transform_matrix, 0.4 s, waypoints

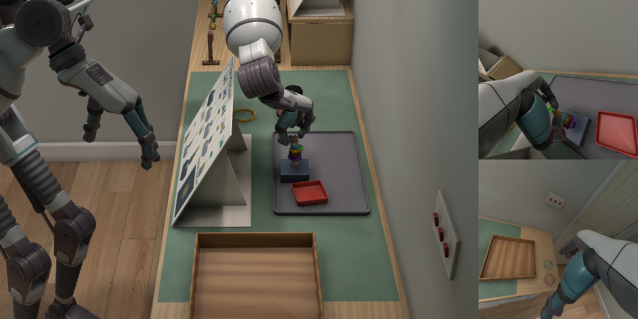R 730 -330 419, 0 0 -100, 100 0 0, 119, tips 21 -14 152, 30 130 154, 6 130 155. L 780 267 113, 0 1 -100, -16 -99 -1, 8, tips 24 -38 133, 27 -77 136, 9 -56 79. Base. Camera 1518 -1173 1150, -44 70 -56, 85 52 -2
right matrix: 0.000 1.000 -0.001 0.730 1.000 0.000 0.000 -0.330 0.000 -0.001 -1.000 0.419; gripper: 0.119; thumb: 0.021 -0.014 0.152; index: 0.030 0.130 0.154; middle: 0.006 0.130 0.155
left matrix: 0.986 -0.165 -0.002 0.780 -0.165 -0.986 0.007 0.267 -0.004 -0.006 -1.000 0.113; gripper: 0.008; thumb: 0.024 -0.038 0.133; index: 0.027 -0.077 0.136; middle: 0.009 -0.056 0.079
base: 0.000 0.000 0.000

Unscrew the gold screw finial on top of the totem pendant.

right matrix: 0.000 1.000 -0.001 0.729 1.000 0.000 -0.001 -0.329 -0.001 -0.001 -1.000 0.420
left matrix: 0.426 -0.905 0.006 0.782 -0.905 -0.426 0.002 0.268 0.001 -0.006 -1.000 0.113; gripper: 0.007; index: 0.026 -0.078 0.136; middle: 0.009 -0.054 0.090
